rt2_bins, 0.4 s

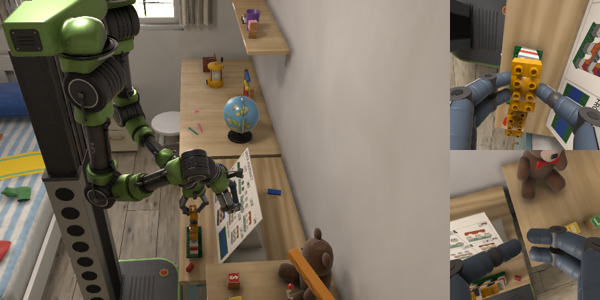R 455 -285 413, 50 -18 -85, -23 -97 7, 6, tips 0 -12 129, 12 11 130, -12 11 131. L 319 -25 137, -4 1 -100, 100 8 -4, 25, tips 0 21 144, 12 -22 146, -12 -22 146. Base. Camera 320 -1161 1305, 8 79 -61, 100 -9 2

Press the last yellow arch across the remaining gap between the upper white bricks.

0 128 128 128 128 128 128 242 128 128 128 128 128 128 128 128 128 128 125 122 128 127 122 234 128 128 128 128 128 128 128 128 128 128 128 128
